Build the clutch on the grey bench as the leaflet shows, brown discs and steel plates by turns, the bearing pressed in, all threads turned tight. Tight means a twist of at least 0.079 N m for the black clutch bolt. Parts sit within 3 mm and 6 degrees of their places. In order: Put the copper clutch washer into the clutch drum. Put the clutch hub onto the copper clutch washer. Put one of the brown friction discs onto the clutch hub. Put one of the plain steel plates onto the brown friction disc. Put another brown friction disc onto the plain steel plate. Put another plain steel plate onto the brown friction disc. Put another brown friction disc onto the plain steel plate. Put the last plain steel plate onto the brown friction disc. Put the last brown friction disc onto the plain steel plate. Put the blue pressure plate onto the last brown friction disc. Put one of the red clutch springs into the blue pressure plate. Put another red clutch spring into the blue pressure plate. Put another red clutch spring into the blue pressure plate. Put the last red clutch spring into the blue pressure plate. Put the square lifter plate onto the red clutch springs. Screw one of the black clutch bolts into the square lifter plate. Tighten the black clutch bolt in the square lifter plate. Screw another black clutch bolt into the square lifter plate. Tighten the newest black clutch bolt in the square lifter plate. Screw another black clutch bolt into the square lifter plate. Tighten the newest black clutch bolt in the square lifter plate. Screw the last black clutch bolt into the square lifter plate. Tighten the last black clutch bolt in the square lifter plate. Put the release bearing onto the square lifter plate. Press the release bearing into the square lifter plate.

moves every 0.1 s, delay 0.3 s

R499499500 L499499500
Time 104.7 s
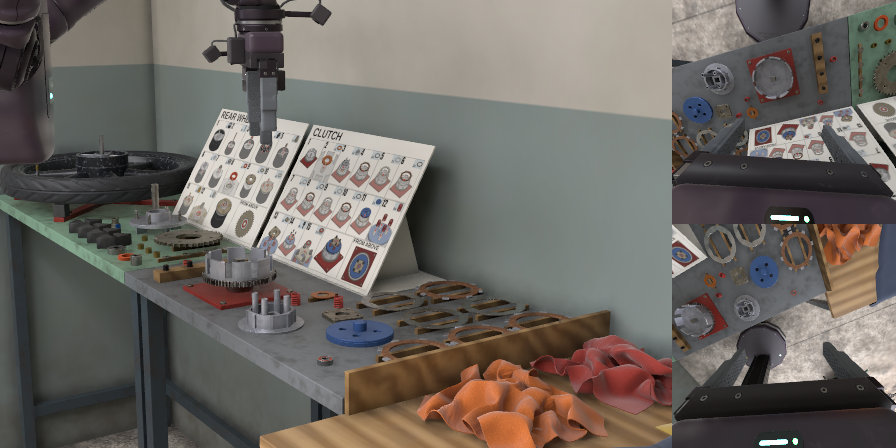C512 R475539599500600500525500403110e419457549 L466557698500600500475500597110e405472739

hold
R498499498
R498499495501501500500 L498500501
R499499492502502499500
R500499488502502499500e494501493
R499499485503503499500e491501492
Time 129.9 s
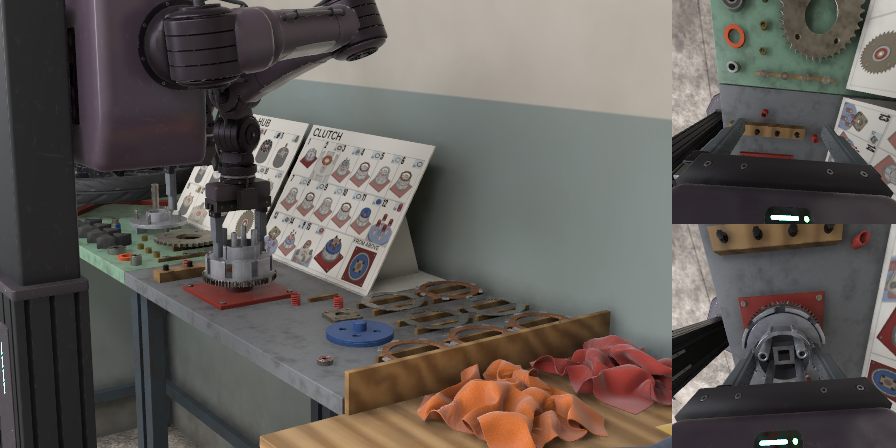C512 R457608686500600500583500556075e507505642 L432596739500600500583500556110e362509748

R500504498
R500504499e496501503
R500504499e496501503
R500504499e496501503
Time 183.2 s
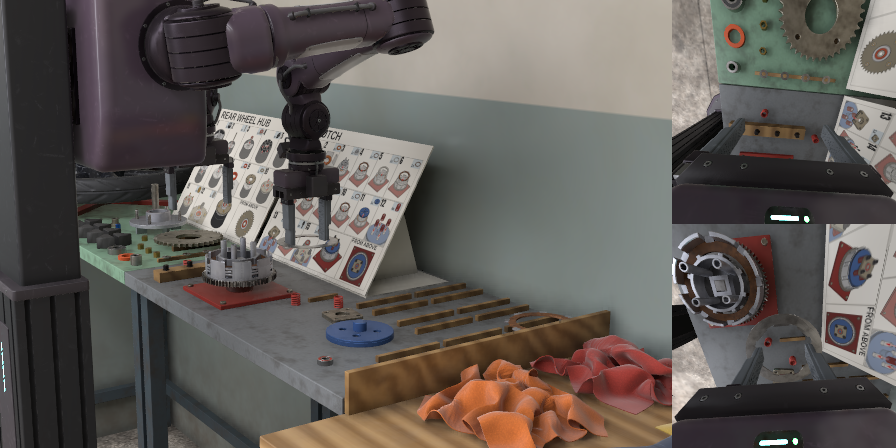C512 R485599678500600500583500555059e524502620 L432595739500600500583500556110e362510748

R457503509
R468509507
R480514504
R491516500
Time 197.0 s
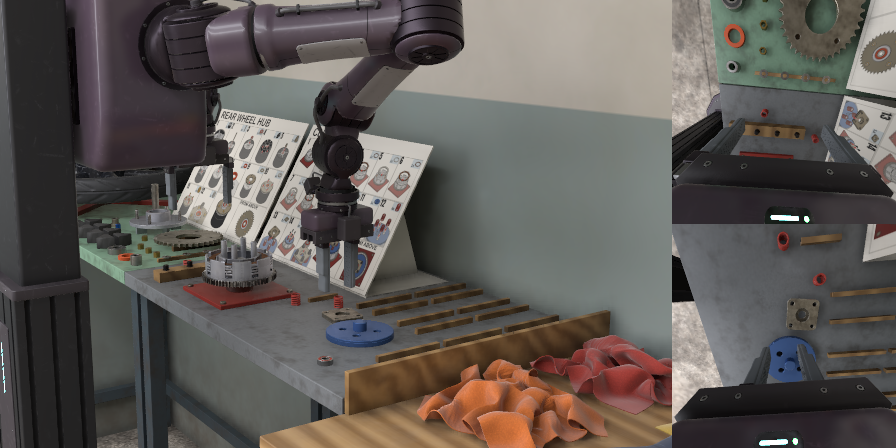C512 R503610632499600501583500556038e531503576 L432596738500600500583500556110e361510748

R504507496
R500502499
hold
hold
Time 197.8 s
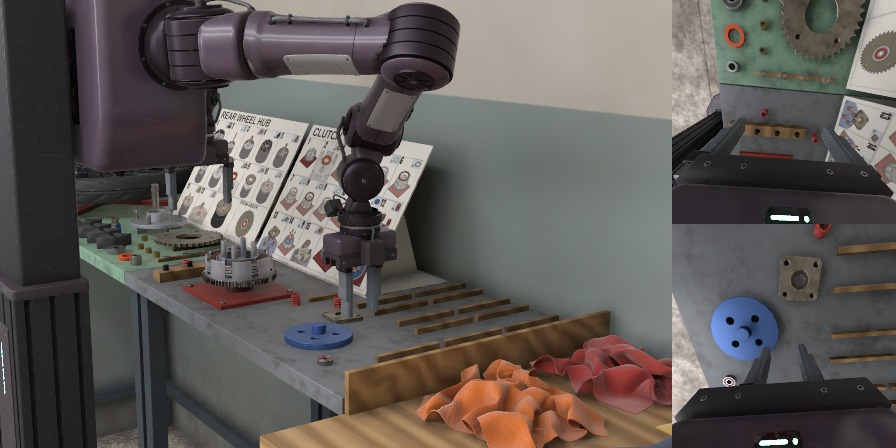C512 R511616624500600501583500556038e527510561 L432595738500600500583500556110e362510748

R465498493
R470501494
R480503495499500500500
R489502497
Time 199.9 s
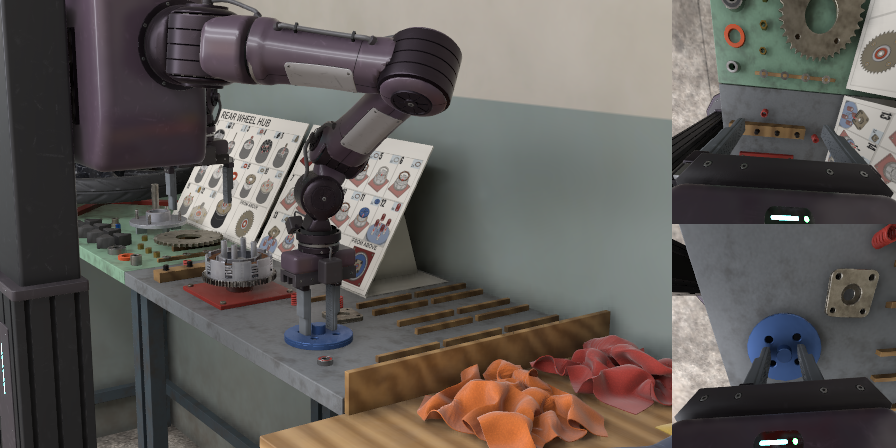C512 R494623621499600500584501555036e528518564 L432596738500600500583500556110e362510748

hold
R500492499
R499483500
R496478504
R493477510
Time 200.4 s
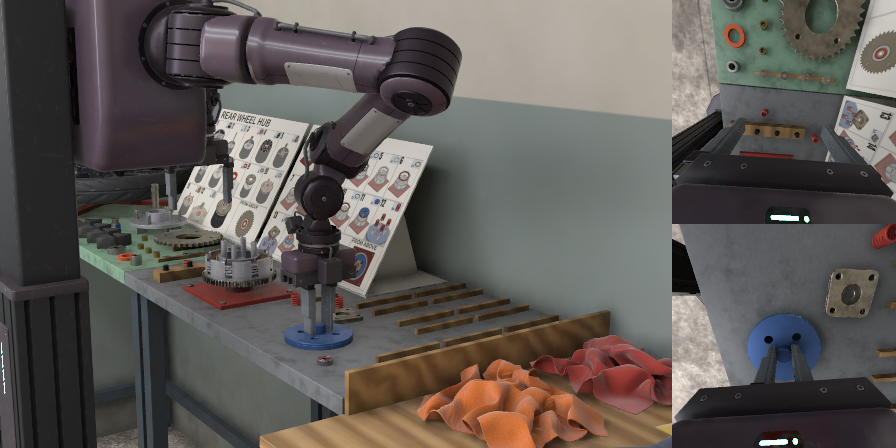C512 R494623621499600500584501555021e528518564 L432596738500600500583500556110e362510748

R487478520
R482479530e511492549
R478480537 Le503499500
R476480539
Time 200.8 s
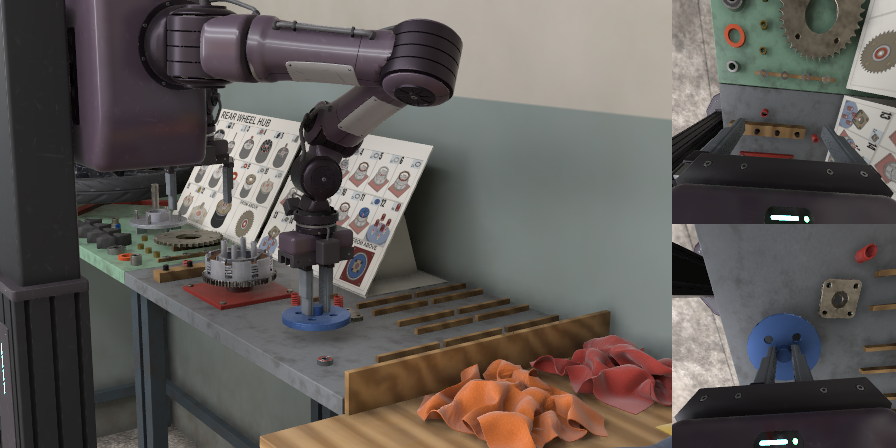C512 R493614623499600500584500555021e529515565 L432595738500600500583500556110e362510748

R475481539e496481562
R475483538e490474560
R477481539e486477552
R476482538e482479547
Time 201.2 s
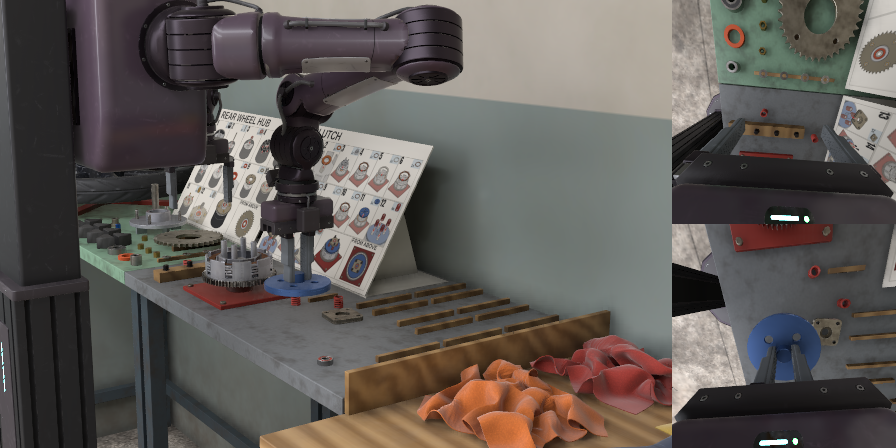C512 R484605639500600500583500555021e532510589 L432595739500600500583499556110e362509748

R476483538500500500500e478478545
R476485539e476485542
R476489541e475493539
R476494540e472491537
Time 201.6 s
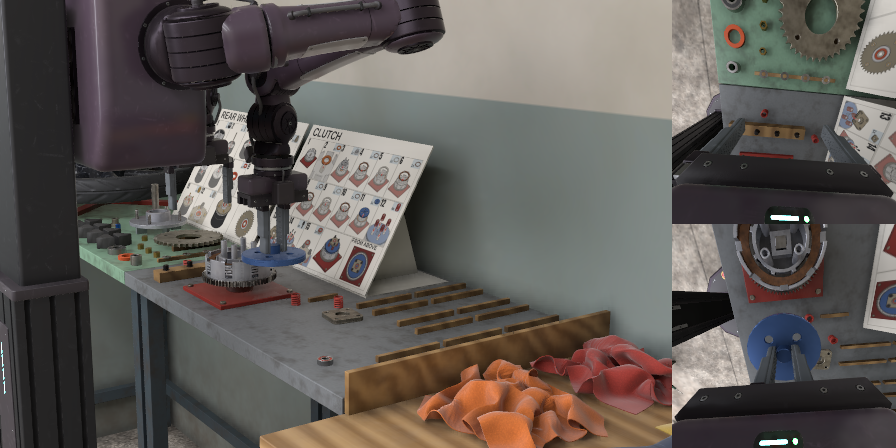C512 R473598656500600500584500555021e526500614 L432596739500600500583500556110e362509748

R478499536501500500500e471492533
R481503531e474499528
R487506520e483507519
R494508510e492508510
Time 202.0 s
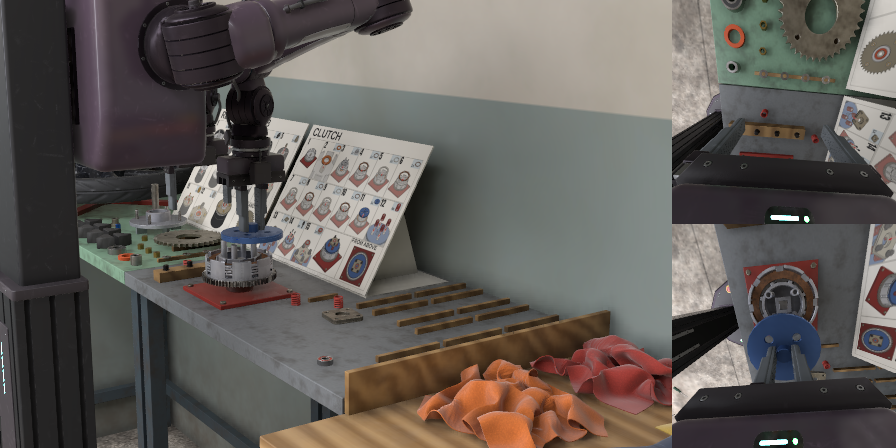C512 R463593675500600499584501555021e514494632 L432596739500600500583500556110e362509748

R498505503
hold
hold
hold
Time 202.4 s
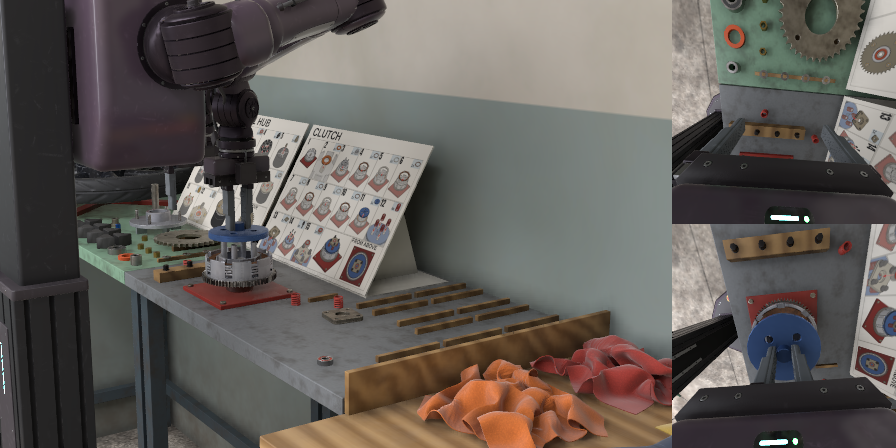C512 R457596685500600500584500555021e507495641 L432596739500600500583500556110e362509748

R500500499
R500502499
R500504498
R500504498
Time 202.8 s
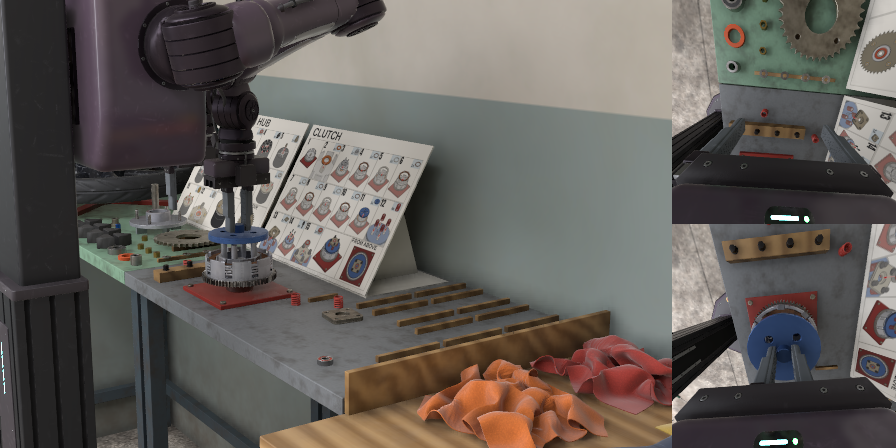C512 R457597685500600500584500555021e507496641 L432596738500600500583500556110e362509748

R500504499
R499504499
R499505499
R500505498
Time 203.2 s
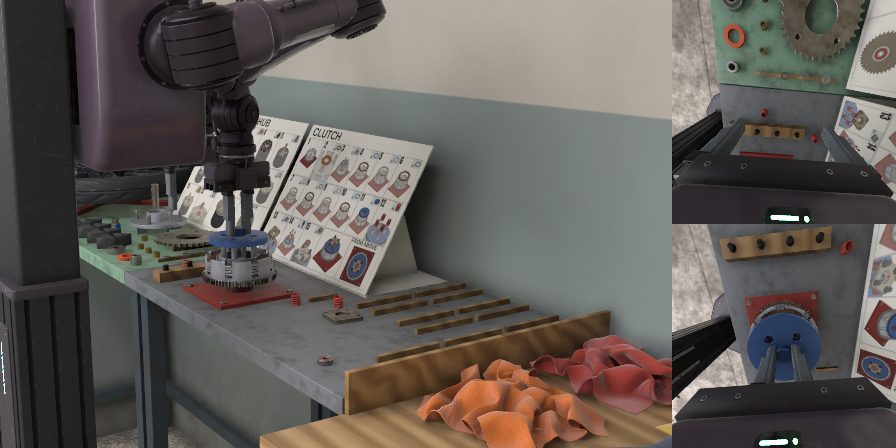C512 R457598685500600500584500555021e507497641 L432596739500600500583500556110e362509748

R500504498
R500504498
R499505498
R499505499
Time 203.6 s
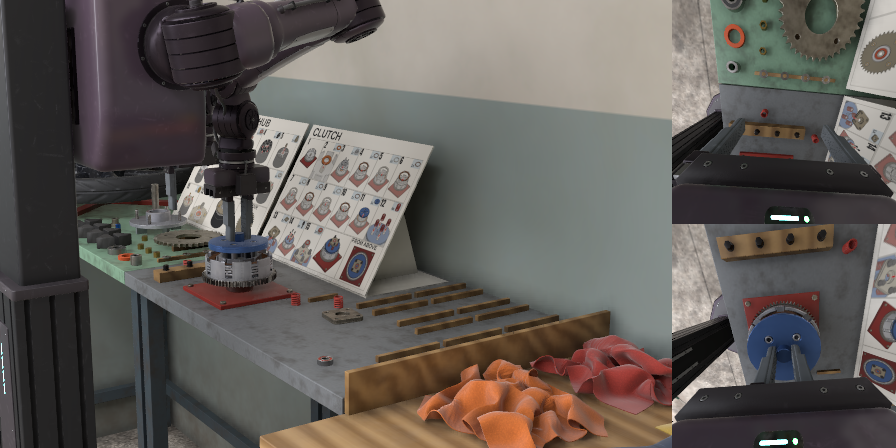C512 R457601686500600500584500555021e506498642 L432596739500600500583500556110e362509748

R500504499
R500504499
R500504499
R500505498500500499510
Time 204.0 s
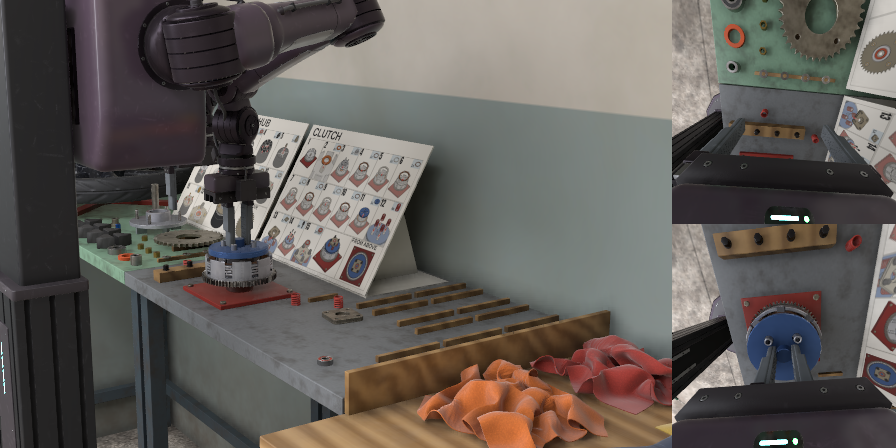C512 R457604686500600500584500555021e506500643 L432596739500600500583500556110e362509748

R500503498500500499508
hold
hold
hold
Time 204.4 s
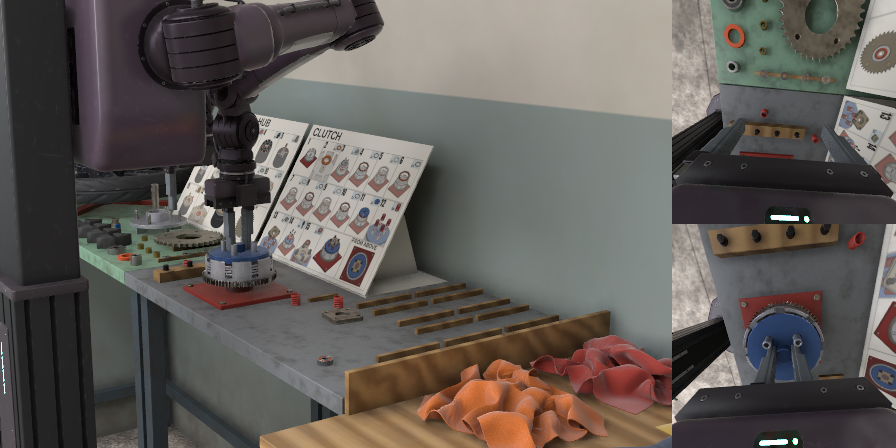C512 R457606686500600500584500555021e506501643 L432596738500600500583500556110e362509748

hold
hold
hold
R499492499
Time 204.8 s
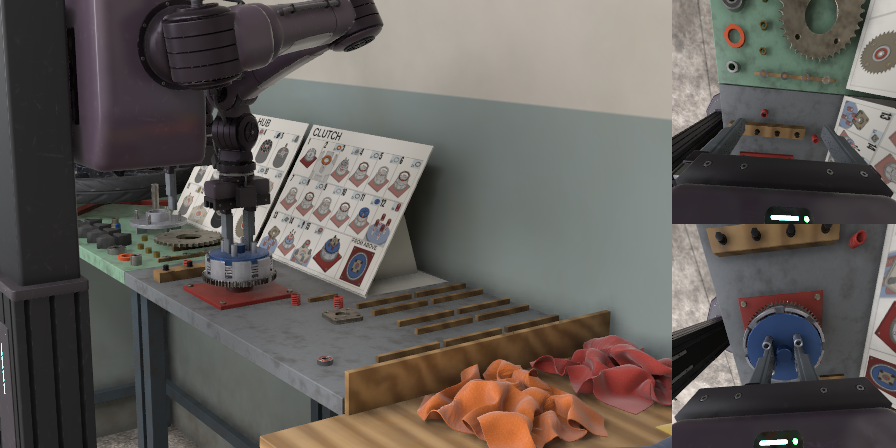C512 R457606686501600500584500555029e506501643 L432596739500600500583500556110e362509748

R500484498500499500503
R505482496
R512483493
R522487487e515487482
R531493483e520489476
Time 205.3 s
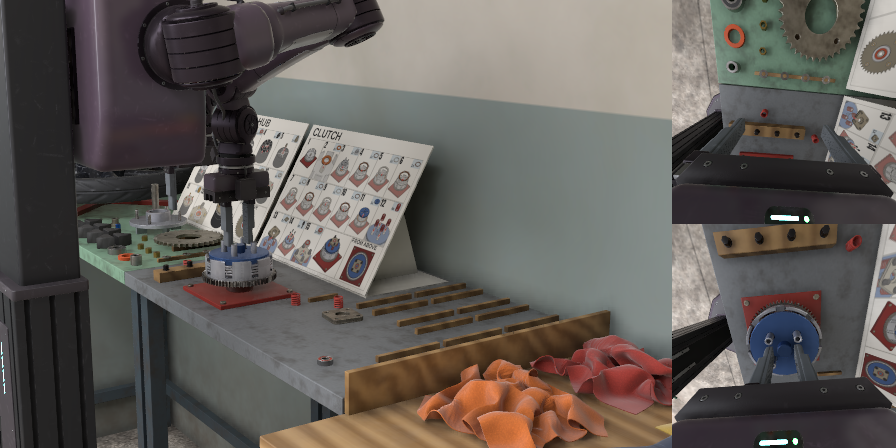C512 R457602685501600500583500556029e506500643 L432596739500600500583500556110e362509748

R536502480e523495472
R540509479e522500471
R540514479e520501471
R540516479
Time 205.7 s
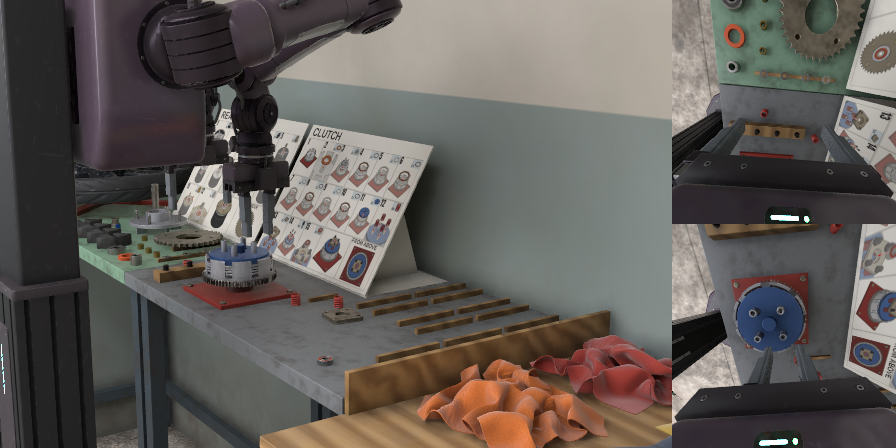C512 R468598680501600500583500556032e513494635 L432596738500600500583500556110e362509748

R540517480
R538518480
R535520481
R530520484
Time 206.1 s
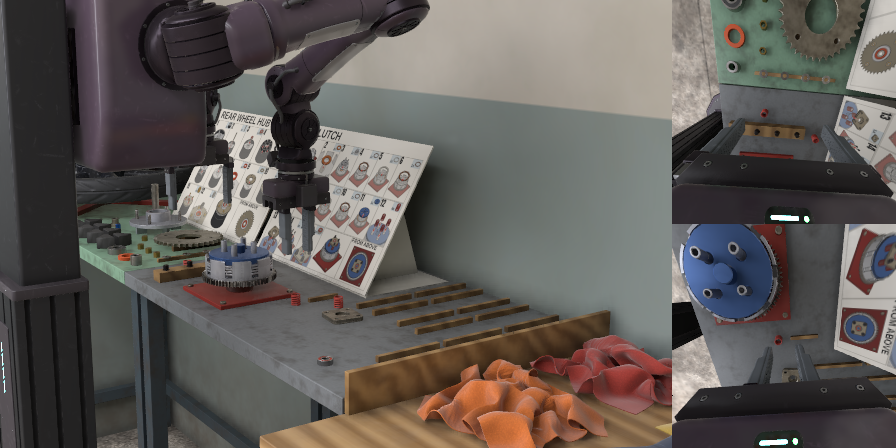C512 R486604671500600500583500556032e522495622 L432596739500600500583500556110e362510748

R520518489
R510513494
R503507497
R500502499
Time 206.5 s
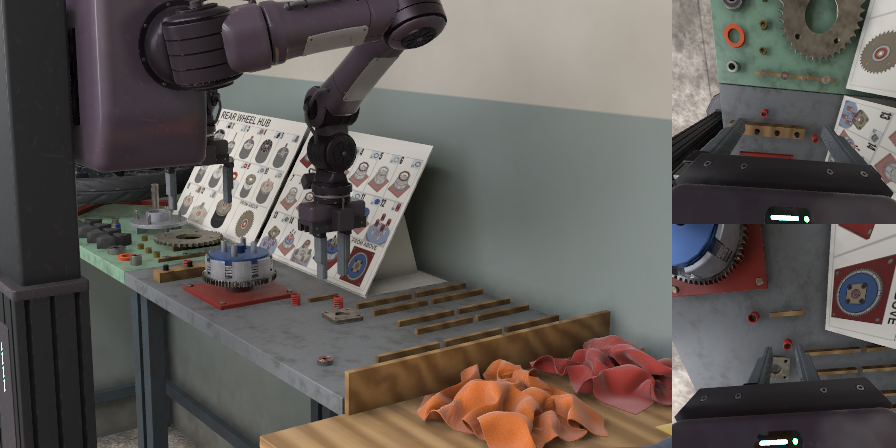C512 R501613664500600500583500556032e527499611 L432595738500600500583500556110e362510748

hold
hold
R499506499
R499513500501500501500
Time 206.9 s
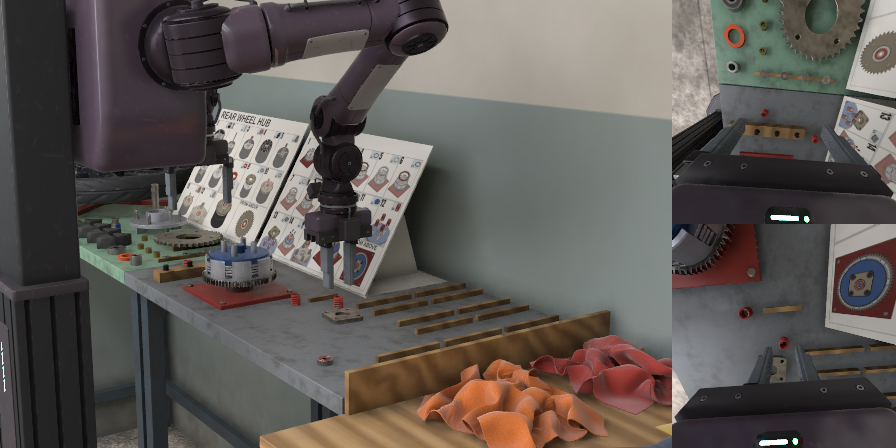C512 R502616663501600500583500556032e528501610 L432596739500600500583500556110e361510748

R499515499e502518499
R500514499e503522496
R500508499e501514499
R500502498e500505500
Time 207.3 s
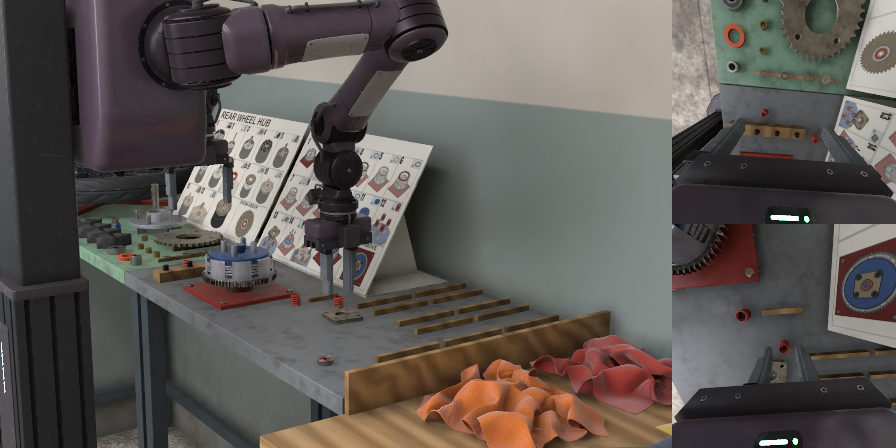C512 R502620663500600500583500556032e528503611 L432596738500600500583500556110e362510748

hold
R499499499500500500496
hold
hold
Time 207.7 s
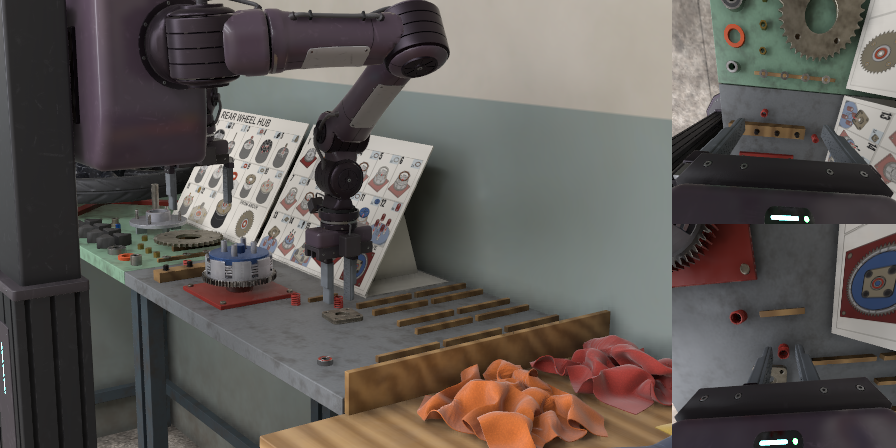C512 R502623663500600500583500556032e529509609 L432596738500600500583500556110e362509748

hold
hold
R499500498500500500496
hold
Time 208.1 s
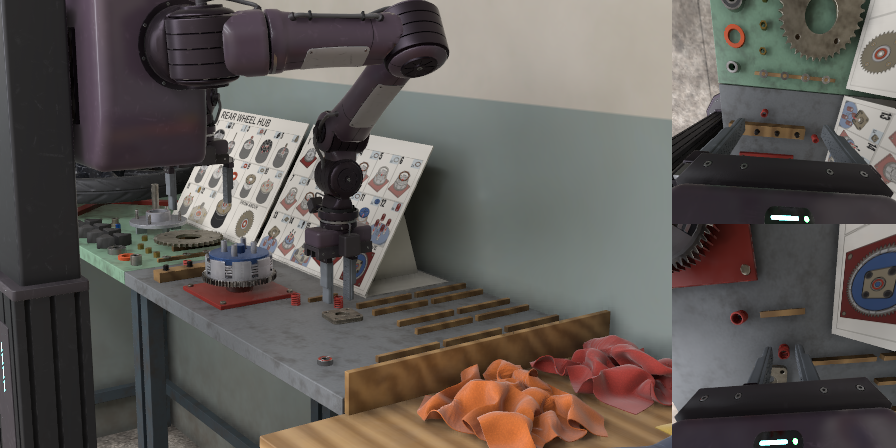C512 R502623663500600500583500556031e529509610 L432596739500600500583500556110e362509748

R500500499500500500496
hold
R500499499500500500496
hold
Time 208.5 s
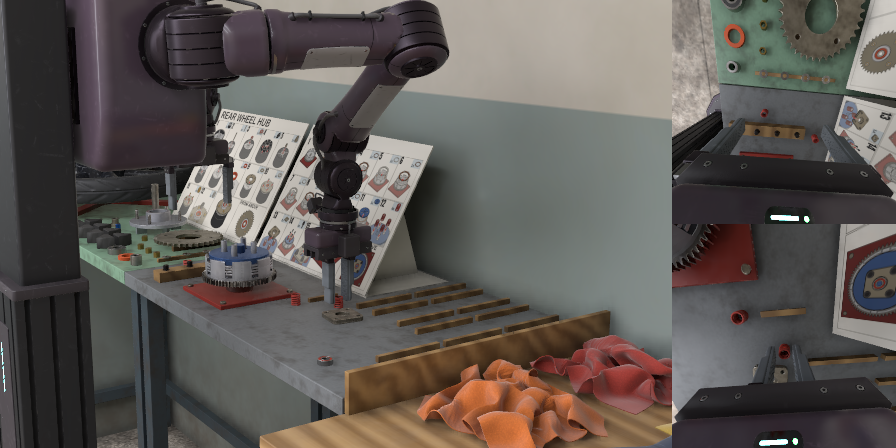C512 R502623663500600500583500556020e529509610 L432596738500600500583500556110e362509748

R499499499501500500496
hold
R500500498500500500496
hold
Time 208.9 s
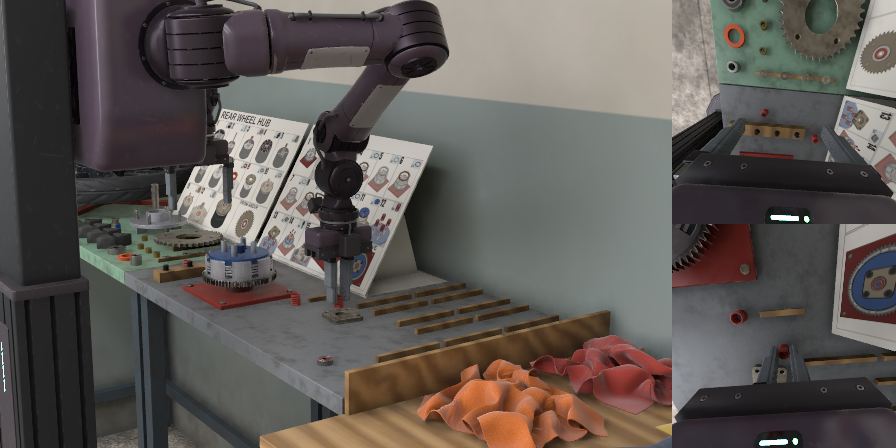C512 R502623663500600500583500556016e529509610 L432596739500600500583500556110e362509748

hold
hold
R497492500
R493483502
R485477506
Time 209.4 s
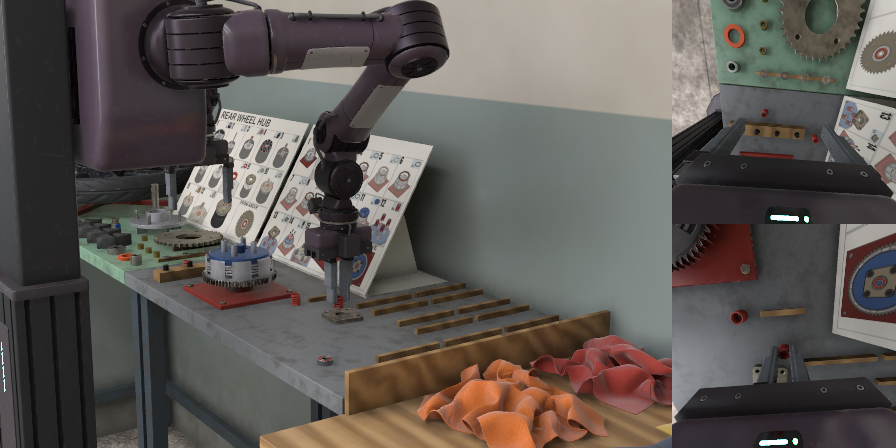C512 R502623663500600500583500556015e529509609 L432596739500600500583500556110e362509748

R475473510
R467472513
R463472515
R462473515e487488526
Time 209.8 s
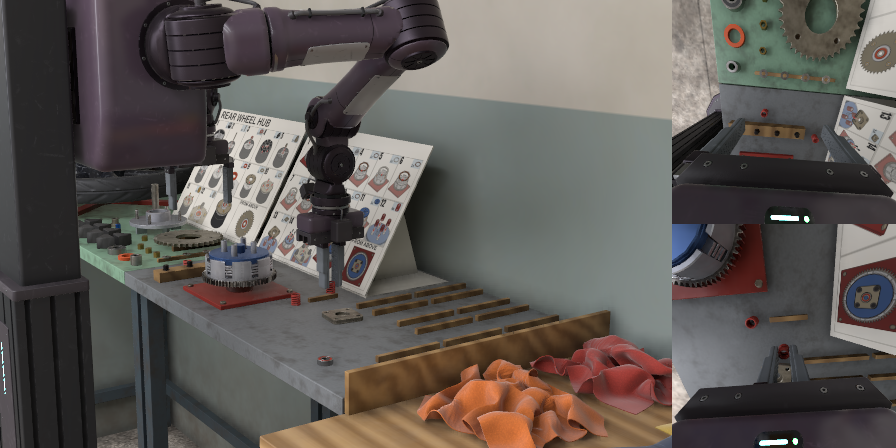C512 R497615665500600500583500556015e528506610 L432596738500600500583500556110e362509748

R461474515500500500500e484487528
R461474516
R461476516
R460482517e473484532
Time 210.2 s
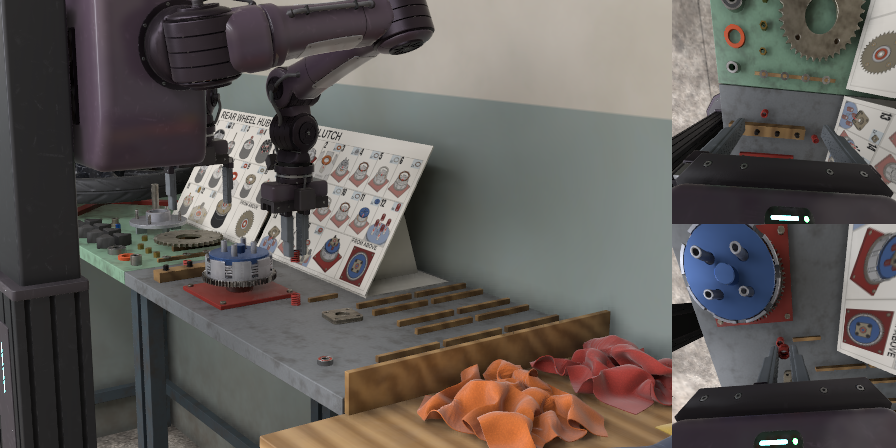C512 R481603673500600500583500556015e524502620 L432596739500600500583500556110e362510748

R459489517e469485533
R461496517
R466502514
R478506509
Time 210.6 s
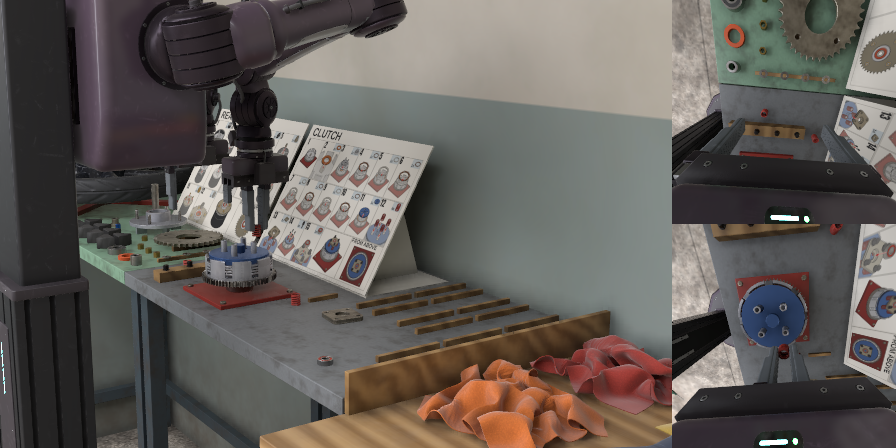C512 R463594681500600500583500556015e514496633 L432595738500600500583500556110e362509748

R488508504
R495506501
hold
hold
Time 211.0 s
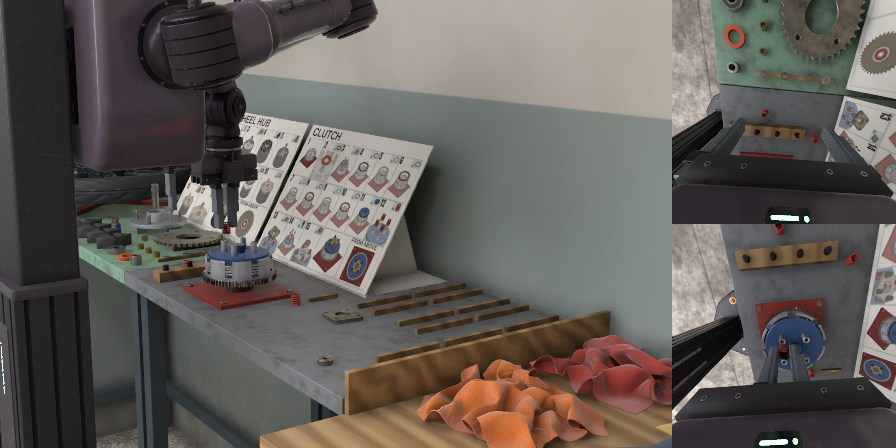C512 R451596687500600500583500555015e504497644 L432596739500600500583500556110e362509748

hold
R500501498
R500503498
R500505498
R500505499
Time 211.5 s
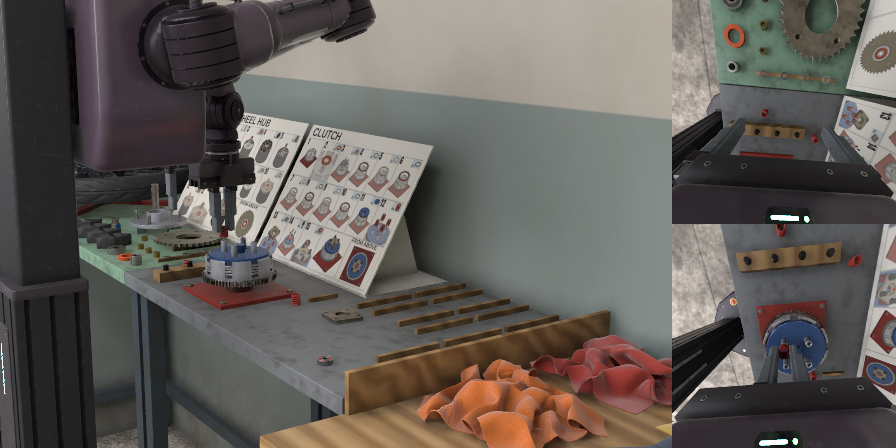C512 R450597687500600500583500555015e503498645 L432596738500600500583500556110e362509748

R500505499
R500505498
R500505498
R500505498500500499500
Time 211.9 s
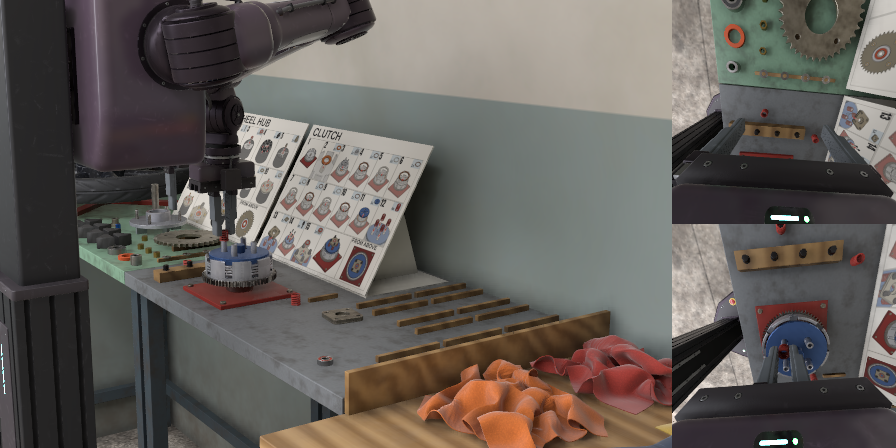C512 R450599687500600500583500556015e503499645 L432596739500600500583500556110e362509748

R500505498
R500505498500500500510
R500502498500500500509
R500500498
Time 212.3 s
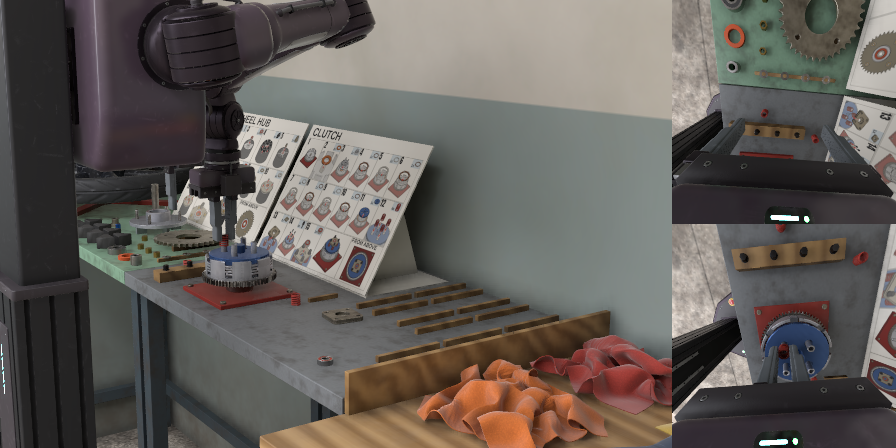C512 R450601687500600500583500556015e502500646 L432596739500600500583500556110e362509748

hold
hold
hold
hold
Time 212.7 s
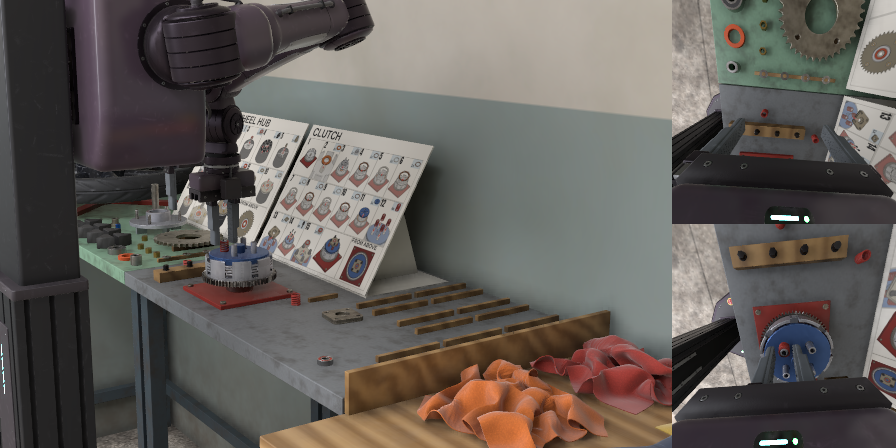C512 R450603687501600500583499556025e502501646 L432596739500600500583500556110e362509748

hold
R502492497500500500508
R507485494
R518485487e513487486
R528489480
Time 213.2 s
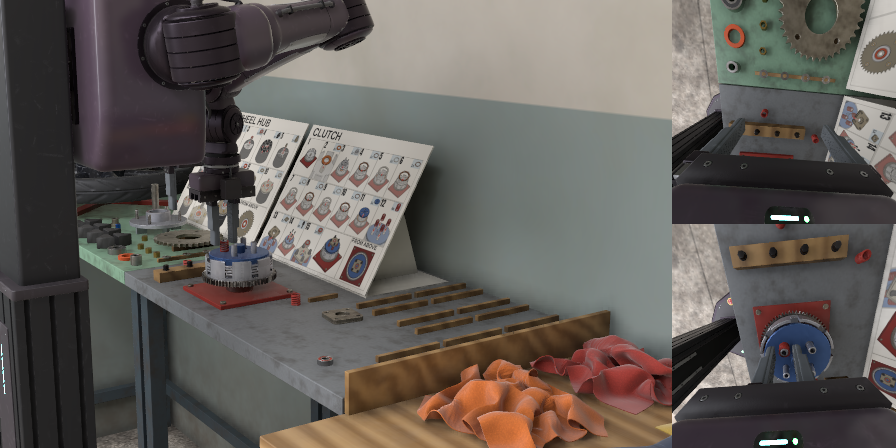C512 R450602687501600500583499556024e502501646 L432596739500600500583500556110e362509748

R535495476
R538503475
R538515477
R536525479e519509476
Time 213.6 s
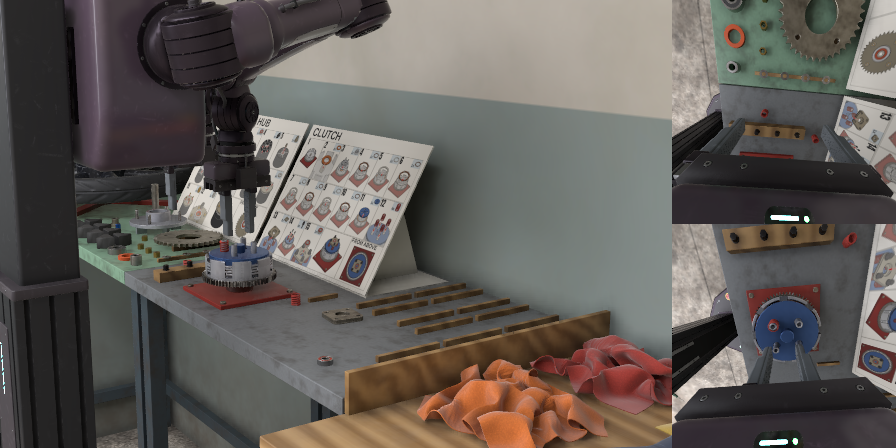C512 R459597681501600500583499556032e509496639 L432596739500600500583500556110e362509748

R532531481e515510480
R528532484
R519526488
R510518493
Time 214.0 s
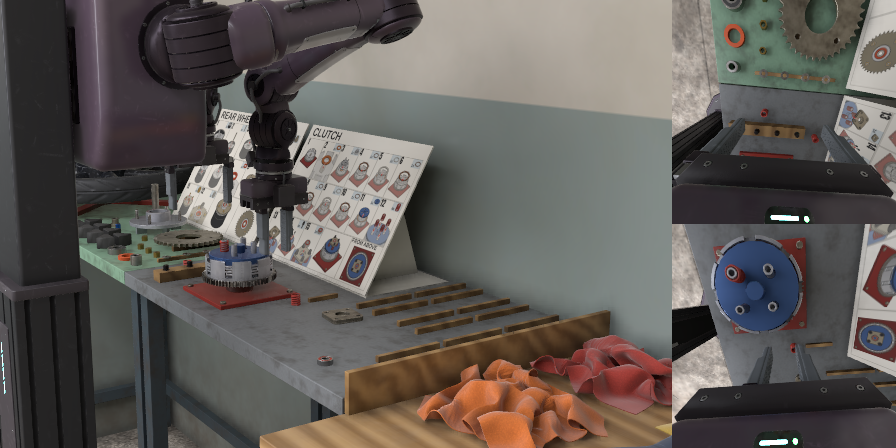C512 R476605671500600500583500556032e520498626 L432595738500600500583500556110e362509748

R503510497
hold
hold
R500499499
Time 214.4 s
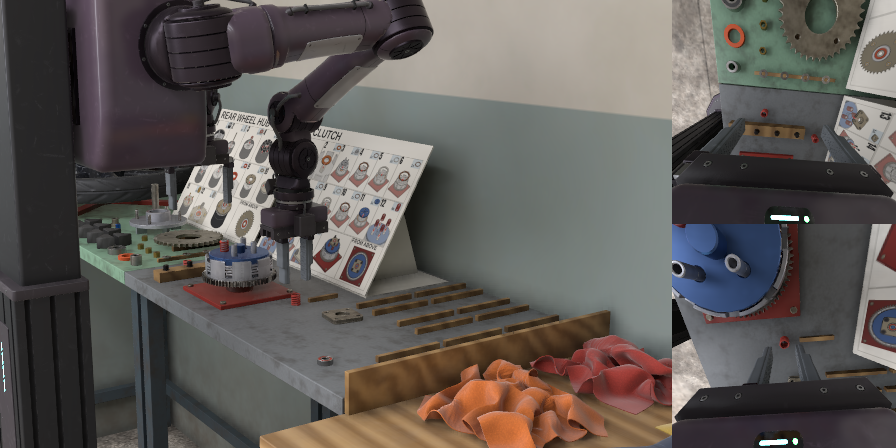C512 R483616667500600500583500556032e523503622 L432595738500600500583500556110e362510748

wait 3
R500499499
hold
hold
R500507498
R499515498500500501500
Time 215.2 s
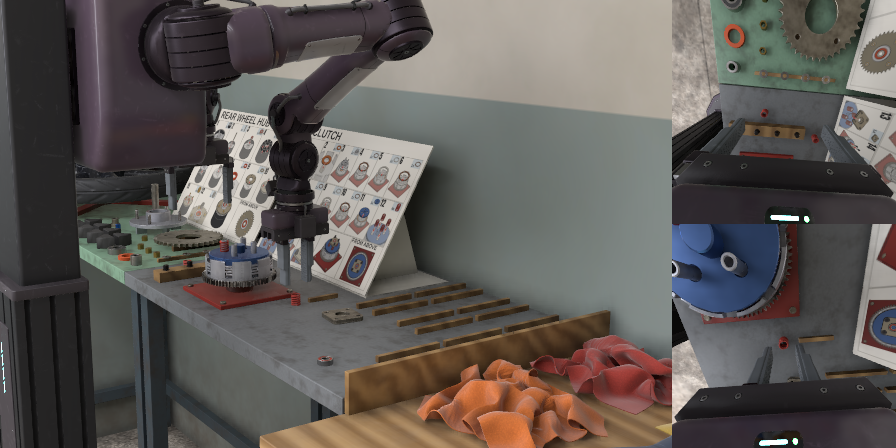C512 R483616667501600500583500556032e523504622 L432596738500600500583500556110e362510748

R499517499
R500514500
R499508499
hold
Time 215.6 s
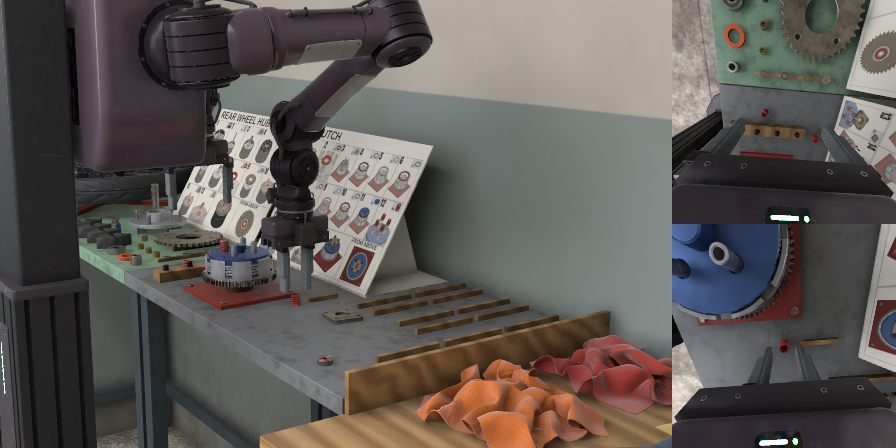C512 R483620667500600500583500556032e523506622 L432596738500600500583500556110e362510748

hold
R500499498500500500496
hold
hold
hold
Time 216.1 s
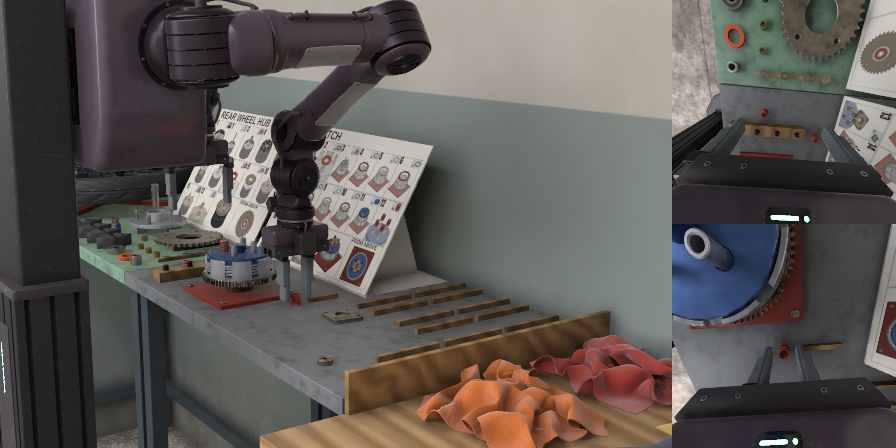C512 R483623667500600500583500556032e523509623 L432596738500600500583500556110e362510748

hold
R500500499500500500496
hold
R499500499500500500496
hold
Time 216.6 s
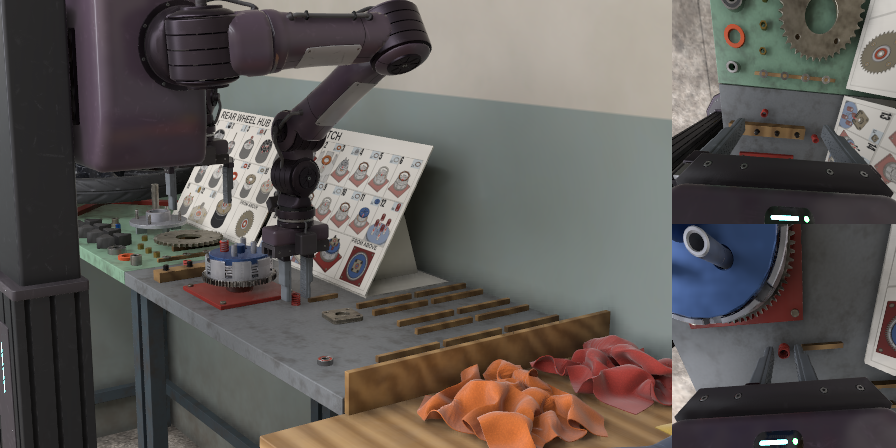C512 R483623667500600500583500556028e523509623 L432596739500600500583500556110e362510748

R500499499501500500496
hold
R500499498500500500496
hold
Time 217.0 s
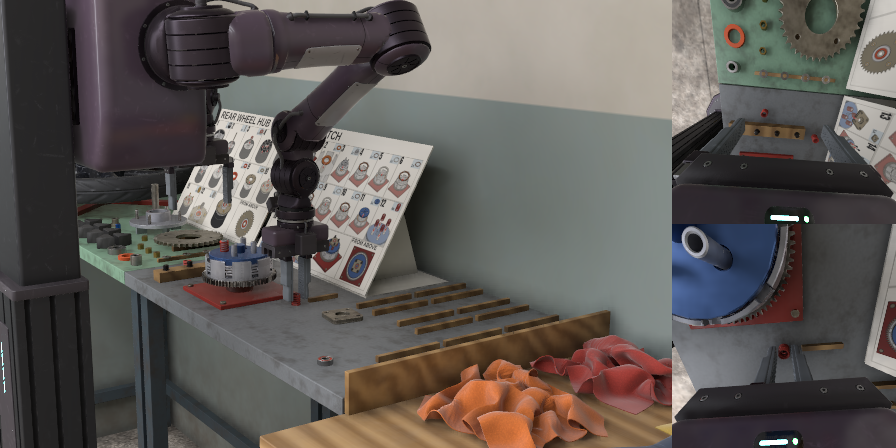C512 R483623667500600499583501556020e523509623 L432596739500600500583500556110e362510748

hold
R499500499500500500506
hold
R500499499
hold
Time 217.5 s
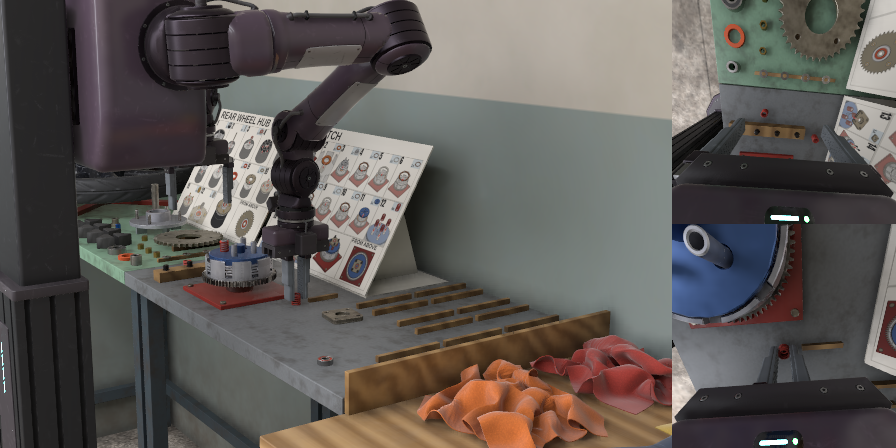C512 R483623667500600500583500556016e523509623 L432596738500600500583500556110e362510748

hold
R499493500
R497484502e499488501
R493474506e495483506
R488467512
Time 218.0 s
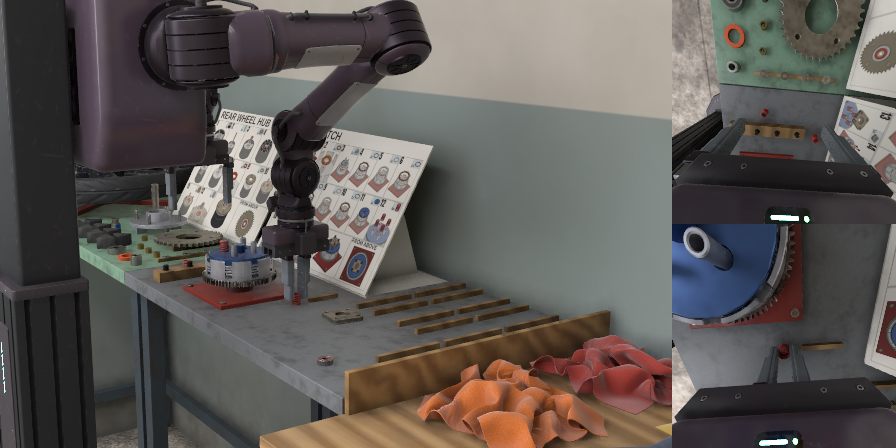C512 R483623667499600500583501556016e523509623 L432596738500600500583500556110e362510748

R484464517
R482464520500500499500
R480465521
R479468522
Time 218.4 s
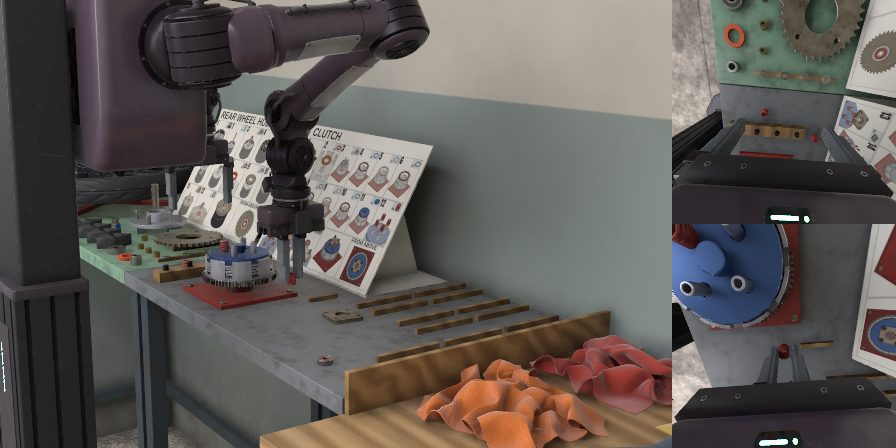C512 R480613671499600500583500556016e522502624 L432595738500600500583500556110e362509748

R477477522e482489520
R475486521e480494522
R474495520e478501524
R474502518
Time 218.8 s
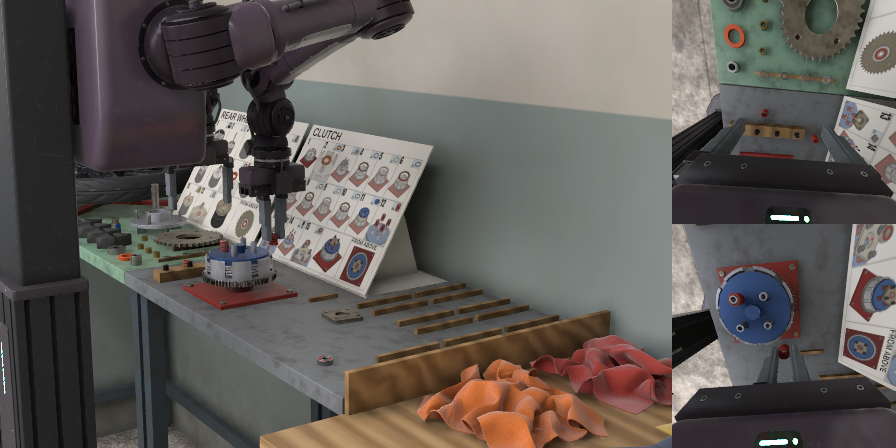C512 R472597680501600500583500556016e516496631 L432596739500600500583500556110e362509748

R481507513
R490508507
R497505501
hold
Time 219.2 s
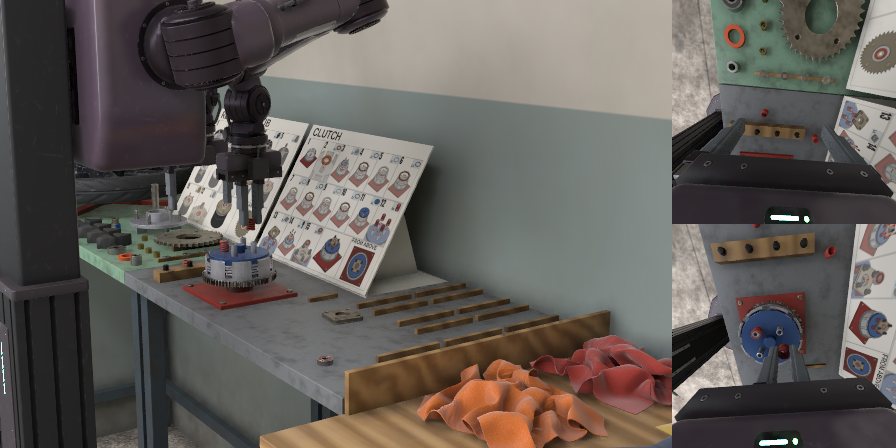C512 R461595690501600499583500556016e507495641 L432596739500600500583500556110e362509748

R500500498
hold
hold
hold
